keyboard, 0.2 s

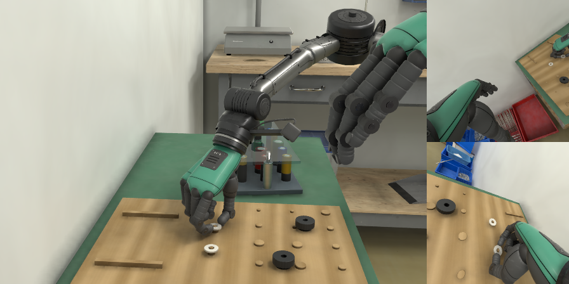R 4 397 742, 0 100 1, -64 1 -77, 8, tips 17 30 107, 18 63 108, 6 43 75, -10 40 66, -21 39 60. L 168 133 405, 0 100 -1, 100 0 -2, 96, tips 15 12 123, 21 -106 124, 4 -106 125, -13 -107 122, -28 -104 102. Base. Camera 1227, 0 31 95, 100 -1 0

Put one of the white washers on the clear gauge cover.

R> r5 w1 x3 thumb 0 0 -1 index 1 -4 -2 middle 0 0 -3 ring 0 0 -3 little 0 0 -2
